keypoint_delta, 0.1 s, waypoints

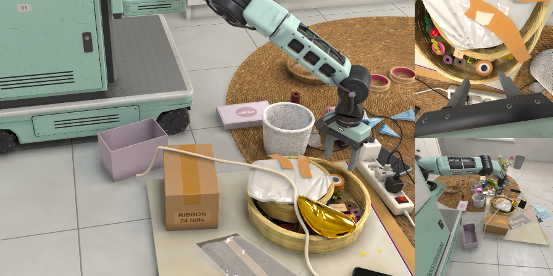R 359 933 1197, 0 100 0, -67 0 74, 64. Camera 1072, 1 59 81, 100 -2 0

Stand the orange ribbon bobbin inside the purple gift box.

R500501500503499497497499504
